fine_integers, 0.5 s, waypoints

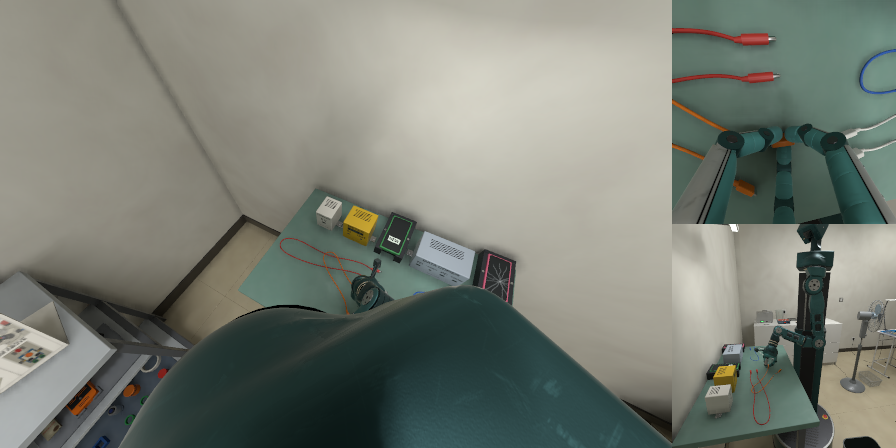R 162 -256 29, -12 -25 -96, -99 6 11, 8, tips 0 -11 151, 9 5 151, -14 8 153. Base. Head -38 57. Camera 85 -43 784, 43 -33 -84, -61 -79 0
16202,-25620,2876,19844,-20726,1441,843,0,-1123,15074,896,517,15084,-1383,798,15262,0,0,0,-6618,9953

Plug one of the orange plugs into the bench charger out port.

15900,-29172,2682,24876,-14919,2477,0,0,-792,14892,314,143,14747,-513,316,14838,-1,0,0,-6612,9953
